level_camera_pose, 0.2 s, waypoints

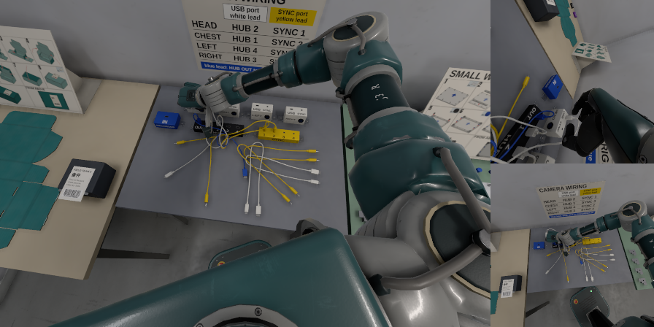R -172 601 495, 2 86 52, -99 -7 15, 10, tips 18 29 106, 18 63 108, 6 43 74, -10 40 66, -21 39 60. Base. Head -18 65. Camera 741, 0 91 41, 100 0 0
R457650374502586552401493515010t500500500i500500500m500500500r500500500l500500500 B500500500 E500500

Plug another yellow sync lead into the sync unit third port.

R461650369499593536401494514007t500502499i499500500m500501500r501500500l500499500
